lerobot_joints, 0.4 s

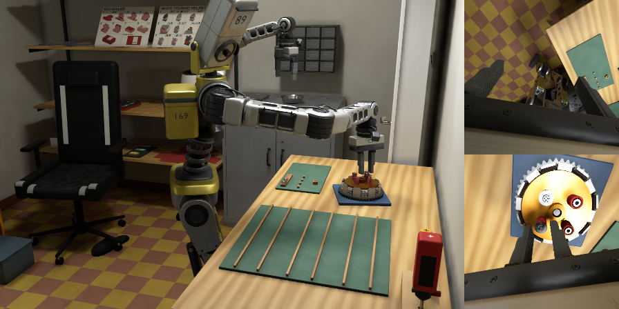R joints 81 23 -84 67 -103 92 -58, 556 -153 88, 2 -9 -100, -98 -20 -1, 26. L joints 149 61 -124 100 -61 105 -125, 378 331 351, 0 0 -100, 35 -94 0, 110. Torso joints 469. Base. Camera -76 -1640 640, 11 95 -30, 99 -12 -1
{"right_j1.pos": 81.5, "right_j2.pos": 22.7, "right_j3.pos": -84.2, "right_j4.pos": 66.8, "right_j5.pos": -103.1, "right_j6.pos": 91.9, "right_j7.pos": -57.6, "right_grip.pos": 24, "left_j1.pos": 149.1, "left_j2.pos": 60.6, "left_j3.pos": -123.7, "left_j4.pos": 99.6, "left_j5.pos": -60.7, "left_j6.pos": 105.3, "left_j7.pos": -124.8, "left_grip.pos": 100, "t1.pos": 468.5, "forward.pos": 0.0, "left.pos": 0.0, "turn_left.pos": 0.0}

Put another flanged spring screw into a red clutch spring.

{"right_j1.pos": 82.2, "right_j2.pos": 22.8, "right_j3.pos": -83.9, "right_j4.pos": 67.1, "right_j5.pos": -102.7, "right_j6.pos": 92.7, "right_j7.pos": -57.5, "right_grip.pos": 29, "left_j1.pos": 149.1, "left_j2.pos": 60.6, "left_j3.pos": -123.7, "left_j4.pos": 99.6, "left_j5.pos": -60.7, "left_j6.pos": 105.3, "left_j7.pos": -124.8, "left_grip.pos": 100, "t1.pos": 468.6, "forward.pos": 0.0, "left.pos": 0.0, "turn_left.pos": 0.0}
